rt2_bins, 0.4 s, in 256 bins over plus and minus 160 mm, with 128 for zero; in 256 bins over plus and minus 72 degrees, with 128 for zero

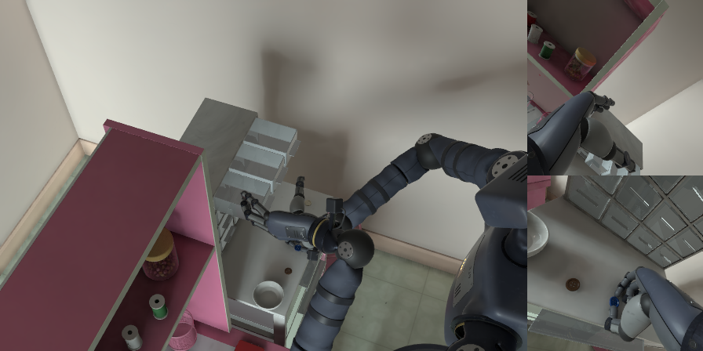R 541 -174 -3, 1 0 -100, 99 -16 1, 9, tips 17 29 106, 18 62 108, 6 44 74, -10 40 66, -22 39 59. L 537 20 558, 57 -80 -21, -79 -60 11, 96, tips 15 12 123, 21 -106 124, 4 -106 125, -13 -107 122, -28 -104 102. Camera 251 729 1663, 23 -54 -81, -93 -37 -2

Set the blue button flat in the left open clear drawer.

0 128 128 132 128 128 128 255 129 130 127 128 126 127 128 128 124 128 128 125 129 128 125 128 128 128 128 128 128 0 128 128 128 128 128 128 128 128 128 128 128 128 128 128 128
